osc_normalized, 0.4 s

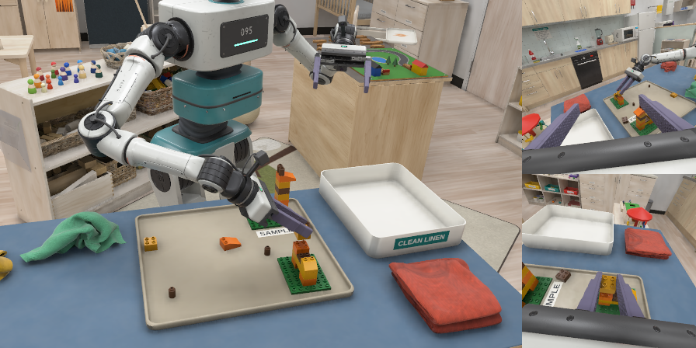R 564 -256 123, 48 64 -60, 80 -60 0, 30. L 417 97 349, 49 -80 -34, -85 -52 -1, 128. Base. Camera 1082 -1072 783, -55 69 -48, 77 64 4

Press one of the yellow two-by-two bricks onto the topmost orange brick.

[0.003, 0.002, -0.118, 0.000, 0.000, 0.000, 0.98, 0.000, 0.000, 0.000, 0.000, 0.000, 0.000, -1.00, 0.000, 0.000, 0.000]
